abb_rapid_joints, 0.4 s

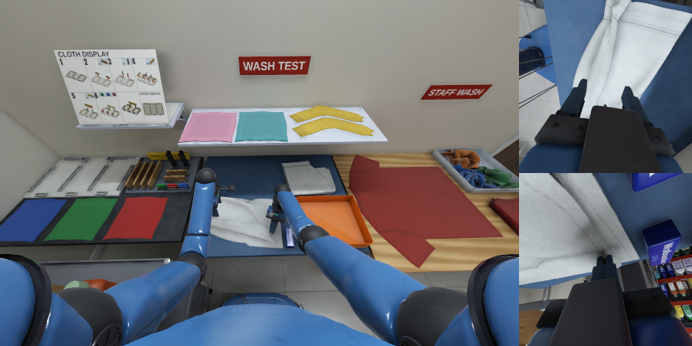R joints -12 31 40 18 -100 31, 458 -67 811, -52 20 -83, -35 -94 0, 4. L joints -1 17 91 0 -111 90, 521 208 933, -5 0 -100, 100 -1 -5, 65. Torso joints 766. Base. Head 0 50. Camera 108 0 1688, 64 0 -77, 0 -100 0
T_ROB_R: MoveAbsJ [-11.9,30.8,39.8,17.9,-99.5,30.9], vmax, fine, tool0;
T_ROB_R: g_MoveTo 3.8;
T_ROB_L: MoveAbsJ [-1.0,16.7,91.3,0.1,-111.0,90.4], vmax, fine, tool0;
T_ROB_L: g_MoveTo 65.4;
Set_torso [766.2];
Set_base [0.0,0.0,0.0];
Set_head [0.0,49.9];

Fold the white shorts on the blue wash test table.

T_ROB_R: MoveAbsJ [-14.6,20.1,63.2,13.0,-102.4,33.4], vmax, fine, tool0;
T_ROB_R: g_MoveTo 2.5;
T_ROB_L: MoveAbsJ [-1.0,16.7,91.2,0.1,-111.0,90.4], vmax, fine, tool0;
Set_base [0.1,0.0,0.0];
